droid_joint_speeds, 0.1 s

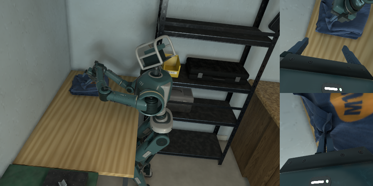R joints 28 19 11 85 29 -75 -111, 616 -375 885, 69 12 -72, -71 -13 -70, 4. L joints 89 -9 -80 66 64 -65 -11, 543 -213 1043, 45 -44 -78, -89 -13 -44, 110. Torso joints 392. Base. Camera 136 1404 2025, -1 -83 -55, -99 -5 9

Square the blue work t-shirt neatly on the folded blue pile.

[0.03, 0.00, -0.02, 0.03, -0.02, -0.05, 0.04, 1.00, 0.00, 0.00, 0.00, 0.00, 0.00, 0.00, 0.00, 0.00, 0.000, 0.000, 0.000, 0.00]
